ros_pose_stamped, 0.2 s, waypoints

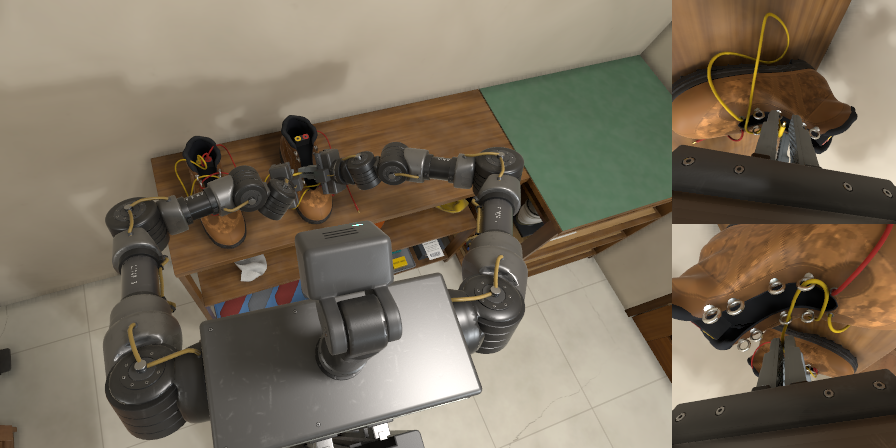R 602 -84 143, 48 61 -63, -74 -11 -67, 4. L 594 -45 144, 66 -31 -68, 74 11 67, 14. Base. Camera -26 91 1196, 39 -19 -90, -24 -97 10
right_pose: {position: {x: 0.6020, y: -0.0845, z: 0.1427}, orientation: {x: -0.744, y: 0.510, z: -0.027, w: 0.430}}
right_gripper: {position: 0.0045}
left_pose: {position: {x: 0.5943, y: -0.0451, z: 0.1435}, orientation: {x: 0.653, y: 0.644, z: 0.139, w: 0.375}}
left_gripper: {position: 0.0145}
base: {forward: 0.0000, left: 0.0000, turn_left: 0.000}

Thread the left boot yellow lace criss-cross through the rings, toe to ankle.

right_pose: {position: {x: 0.6032, y: -0.0916, z: 0.1425}, orientation: {x: -0.744, y: 0.510, z: -0.027, w: 0.430}}
right_gripper: {position: 0.0005}
left_pose: {position: {x: 0.5935, y: -0.0432, z: 0.1443}, orientation: {x: 0.653, y: 0.643, z: 0.140, w: 0.375}}
